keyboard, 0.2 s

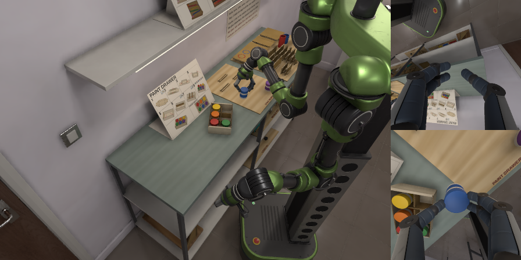R 269 1054 1295, 6 100 1, 98 -6 19, 38, tips 0 -27 144, 12 28 147, -12 27 146. L 102 986 533, -12 93 36, -90 5 -43, 20, tips 0 19 145, 12 -18 147, -12 -18 147. Base. Camera 2062, -1 74 68, 100 2 0

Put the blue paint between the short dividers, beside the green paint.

R> a33 s38 q8 x15
